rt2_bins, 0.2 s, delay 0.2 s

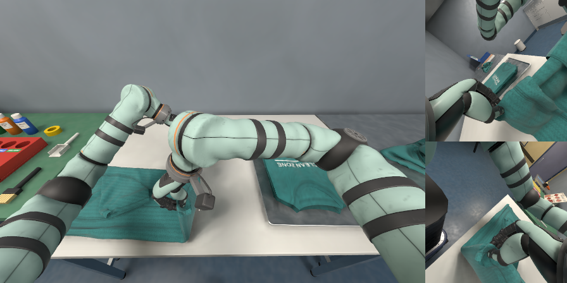R 341 80 188, 0 -21 -98, 0 98 -21, 3, tips 11 33 103, 18 46 104, 4 51 105. L 559 77 188, 0 -21 -98, 0 98 -21, 0, tips 12 -36 103, 16 -49 105, 3 -47 105. Base. Head 0 30. Camera 185 1 520, 75 0 -66, 0 -100 0

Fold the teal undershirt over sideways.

0 128 128 128 128 128 128 255 128 128 128 128 128 128 128 128 128 128 128 128 128 128 128 255 128 128 128 128 128 128 128 128 128 128 128 128 128 128
